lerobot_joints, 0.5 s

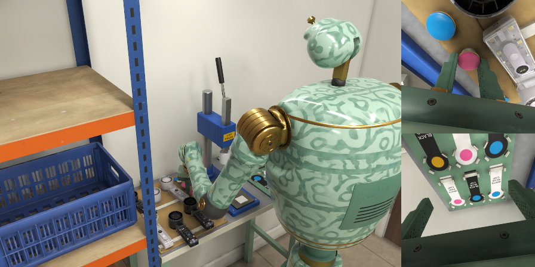R joints 24 14 -33 121 68 -139 82, 428 -117 155, 37 8 -93, -20 98 0, 110. L joints 16 17 -9 92 60 -112 11, 451 276 10, 15 -10 -98, 57 82 0, 30. Torso joints 414. Base. Camera -699 732 930, 81 -35 -47, -39 -92 0
{"right_j1.pos": 23.8, "right_j2.pos": 13.6, "right_j3.pos": -32.7, "right_j4.pos": 120.7, "right_j5.pos": 68.0, "right_j6.pos": -139.1, "right_j7.pos": 81.9, "right_grip.pos": 100, "left_j1.pos": 15.8, "left_j2.pos": 17.5, "left_j3.pos": -8.6, "left_j4.pos": 91.9, "left_j5.pos": 60.0, "left_j6.pos": -112.2, "left_j7.pos": 11.2, "left_grip.pos": 27, "t1.pos": 414.4, "forward.pos": 0.0, "left.pos": 0.0, "turn_left.pos": 0.0}

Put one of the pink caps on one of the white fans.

{"right_j1.pos": 23.8, "right_j2.pos": 13.6, "right_j3.pos": -32.7, "right_j4.pos": 120.7, "right_j5.pos": 68.1, "right_j6.pos": -139.1, "right_j7.pos": 81.9, "right_grip.pos": 100, "left_j1.pos": 17.3, "left_j2.pos": 17.4, "left_j3.pos": -6.5, "left_j4.pos": 98.2, "left_j5.pos": 67.2, "left_j6.pos": -124.3, "left_j7.pos": 18.8, "left_grip.pos": 23, "t1.pos": 414.3, "forward.pos": -0.1, "left.pos": 0.0, "turn_left.pos": 0.0}
